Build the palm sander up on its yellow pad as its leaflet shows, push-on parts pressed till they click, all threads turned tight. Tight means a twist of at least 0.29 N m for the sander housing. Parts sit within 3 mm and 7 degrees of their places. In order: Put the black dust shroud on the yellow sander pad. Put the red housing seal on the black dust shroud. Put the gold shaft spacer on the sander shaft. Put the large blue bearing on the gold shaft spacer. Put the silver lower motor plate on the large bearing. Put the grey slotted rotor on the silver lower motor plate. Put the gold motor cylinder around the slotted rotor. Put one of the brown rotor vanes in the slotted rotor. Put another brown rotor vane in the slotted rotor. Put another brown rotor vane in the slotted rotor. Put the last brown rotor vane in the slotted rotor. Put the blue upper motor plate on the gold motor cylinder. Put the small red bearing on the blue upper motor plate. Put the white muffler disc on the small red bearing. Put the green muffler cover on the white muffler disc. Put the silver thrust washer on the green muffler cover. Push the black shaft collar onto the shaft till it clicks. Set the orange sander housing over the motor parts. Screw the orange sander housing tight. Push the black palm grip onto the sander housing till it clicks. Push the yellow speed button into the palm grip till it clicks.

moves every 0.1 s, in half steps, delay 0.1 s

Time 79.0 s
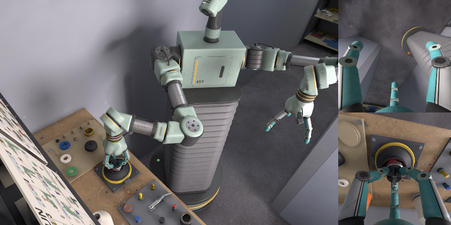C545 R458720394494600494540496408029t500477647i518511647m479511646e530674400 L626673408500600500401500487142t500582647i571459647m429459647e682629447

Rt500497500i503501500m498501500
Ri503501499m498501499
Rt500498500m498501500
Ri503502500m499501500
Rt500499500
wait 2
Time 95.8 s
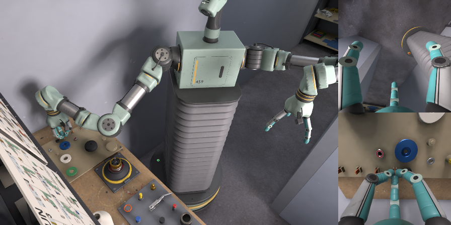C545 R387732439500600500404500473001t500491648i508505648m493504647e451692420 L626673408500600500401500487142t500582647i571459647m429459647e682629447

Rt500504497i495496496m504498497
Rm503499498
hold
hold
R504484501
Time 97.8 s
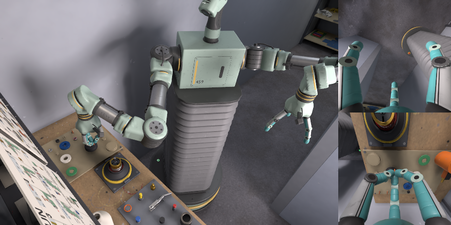C545 R437706408499600500403499474000t500492647i508504647m494504646e503670395 L626673408500600500401500487142t500582647i571459647m429459647e682629447

R601462440m502499499
R586474447
R559494466
R530512484
R509516496
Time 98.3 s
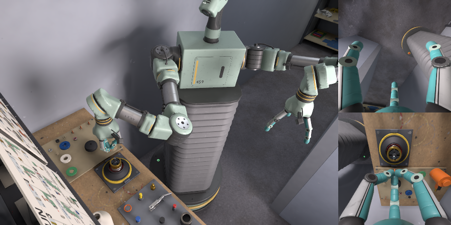C545 R455701398499600500403499475001t500491647i508504647m493504646e520668396 L626673408500600500401500487142t500582647i571459647m429459647e682629447

R500510500
hold
hold
hold
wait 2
R496500503
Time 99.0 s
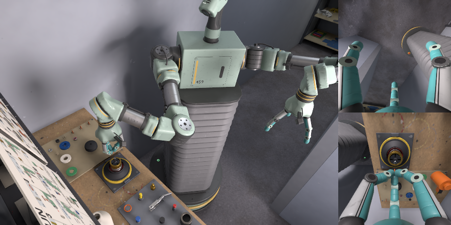C545 R455703397500600500403500475001t500491646i508504647m493504646e520669396 L626673408500600500401500487142t500582647i571459647m429459647e682629447

R494500501
hold
hold
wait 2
R499506504495500495500e500492498
R497514505488500490500e493484495
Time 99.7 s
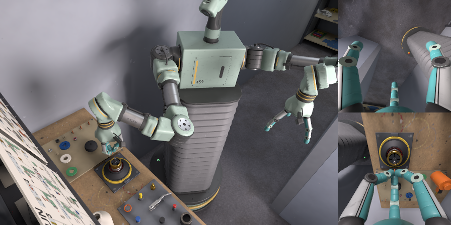C545 R455703397500600500403500474001t500491646i508504647m493504646e519669396 L626673408500600500401500487142t500582647i571459647m429459647e682629447

R495526507480502481500e478472490
R495532507477502478500e469472490
R493538507475502476500e463470489
R495536507477500478500e466472490
R497532505485500485500e475486495
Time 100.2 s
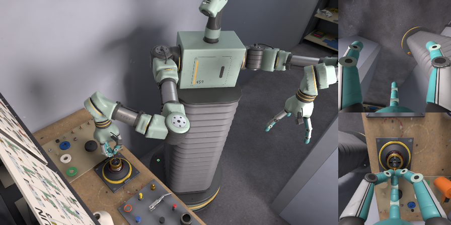C545 R454709397513598486404509475001t500491646i508504647m494504646e513663394 L626673408500600500401500487142t500582647i571459647m429459647e682629447

R499526504
R498518502
hold
R498504500
R498502500
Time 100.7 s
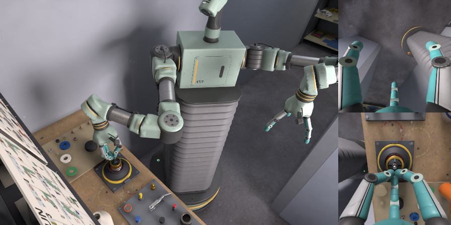C545 R454714398518597482404513474001t500491646i508504647m494504646e511663394 L626673408500600500401500487142t500582647i571459647m429459647e682629447

R496500501
R496500501
hold
R497500505
R499500506503500504500
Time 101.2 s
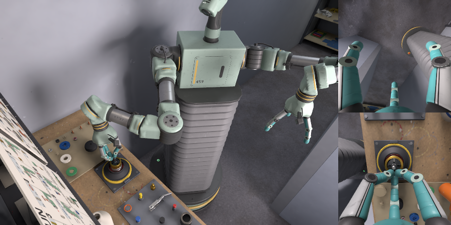C545 R454714397518597482404513474001t500491646i508504647m494504646e511664394 L626673408500600500401500487142t500582647i571459647m429459647e682629447

R501500506507500507500
R504502499518500517500
R506502497523500524500
R505502495520500521500
hold
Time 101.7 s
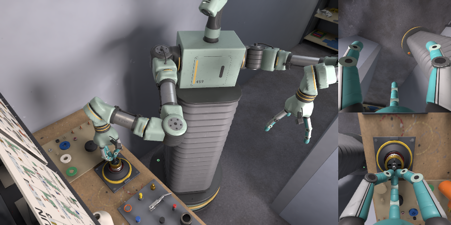C545 R454715398509599491403506475001t500491646i508504647m494504646e517672397 L626673408500600500401500487142t500582647i571459647m429459647e682629447

hold
hold
hold
hold
R500500502505500505500
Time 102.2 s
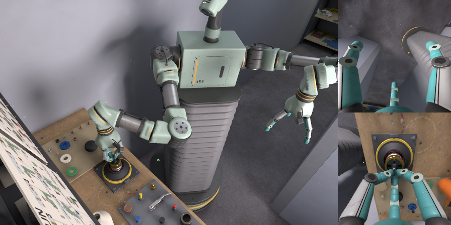C545 R454715397505600494403504475001t500491646i508504647m494504646e518673397 L626673408500600500401500487142t500582647i571459647m429459647e682629447

R502500502510500510500t500504498i496496497m502499499
R502500502512500510500t500501499i499499499m501500500
R500498500507500507500t500499500i501500500m499500500
Rt500498500i502501500m498501500
Rt500497500i503501500m497502500
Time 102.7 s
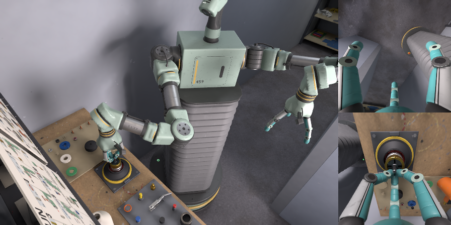C545 R454716397500600500403500475003t500490647i509505647m493504646e521677399 L626673408500600500401500487142t500582647i571459647m429459647e682629447

Rt500496500i504502500m496503500
hold
Rm497501500
Rt500499500
Rm498501501
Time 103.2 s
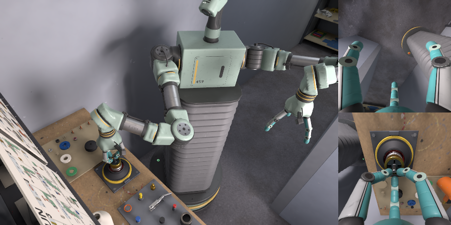C545 R454716397500600500403500475013t500486647i513507647m488507647e521677399 L626673408500600500401500487142t500582647i571459647m429459647e682629447

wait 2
R497484507
R492472514t500498500i501501500m499501500
R473470542
R453480572500498500500
R434496600
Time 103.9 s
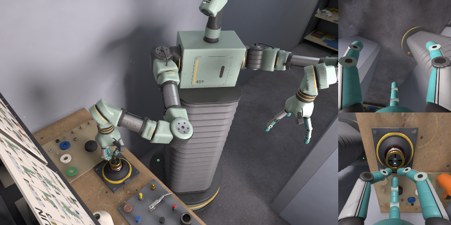C545 R451712402500600500403500475015t500484647i514508647m487508647e517672397 L626673408500600500401500487142t500582647i571459647m429459647e682629447

R425510616500498500500
R421518621500498500500
R422520623e386500499
R422520625
R422520625500498500500
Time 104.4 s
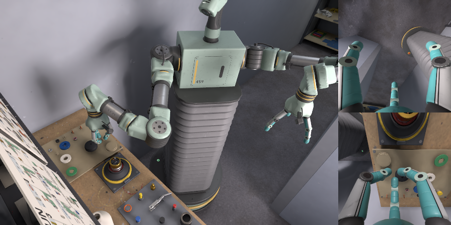C545 R435715426500600499403500474016t500484647i514508647m487508647e495671395 L626673408500600500401500487142t500582647i571459647m429459647e682629447

R422520625
R420520625502496502500
R422520623
R423520621
R434516604
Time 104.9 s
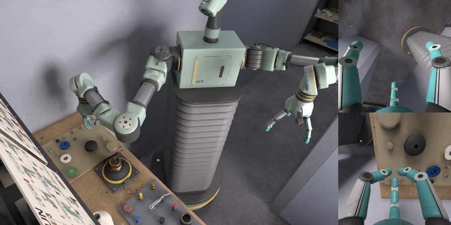C545 R419720450500600500404500472016t500484647i514508647m487508647e467673402 L626673408500600500401500487142t500582647i571459647m429459647e682629447

R447512585500498500500
R465508560
R479504539
R490500520
R496498511
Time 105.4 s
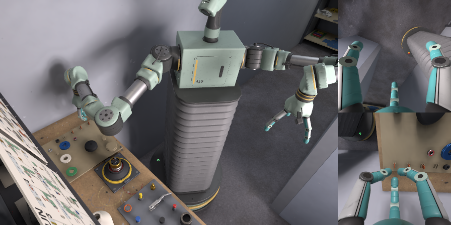C545 R411722462501600500404500471016t500484647i514508647m487508647e454674409 L626673408500600500401500487142t500582647i571459647m429459647e682629447

R499498506
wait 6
R502496502
hold
hold
R502510502
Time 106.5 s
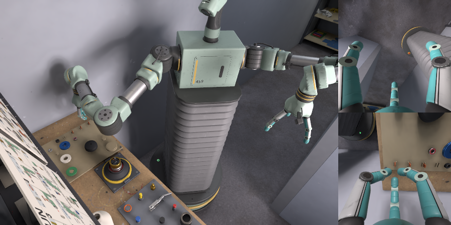C545 R411722463500600500404500471016t500484647i514508647m487508647e453674410 L626673408500600500401500487142t500582647i571459647m429459647e682629447

R500524502500502500500
R500540502
R498550502
R500546502
R500536502
